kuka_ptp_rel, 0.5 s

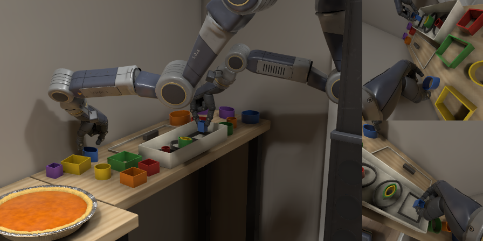R joints -31 -7 11 105 -12 -64 22, 421 -121 64, 0 -1 -100, 100 0 0, 9, tips 16 29 124, 16 61 126, 7 45 62, -10 42 56, -22 41 51. L joints 2 42 26 42 24 -86 -128, 592 190 48, 34 -5 -94, 15 99 0, 30, tips 15 -16 125, 15 -77 125, 7 -44 74, -10 -40 66, -21 -39 59. Torso joints 744. Base. Camera -519 1290 611, 56 -77 -31, -81 -58 -1

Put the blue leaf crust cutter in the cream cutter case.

R: PTP_REL {A1 0.18, A2 -0.78, A3 -0.16, A4 -3.90, A5 -0.10, A6 4.54, A7 0.61}
R: GRIP(0.0)
L: PTP_REL {A1 0.72, A2 0.16, A3 -0.11, A4 -3.65, A5 0.10, A6 2.79, A7 -1.86}
L: GRIP(30.0)
